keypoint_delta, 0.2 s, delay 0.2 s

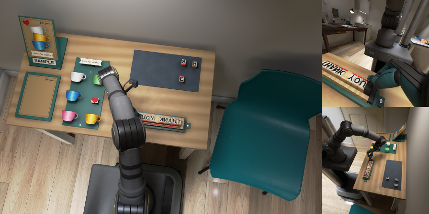R -85 1207 264, 53 84 -6, -13 1 -99, 0, tips 24 42 101, 16 34 102, 6 38 53. Base. Camera 2068, 1 97 25, 100 -1 0

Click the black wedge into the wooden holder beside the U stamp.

R502490504500500504498500495t492483503i496518504m500499504 B500500500
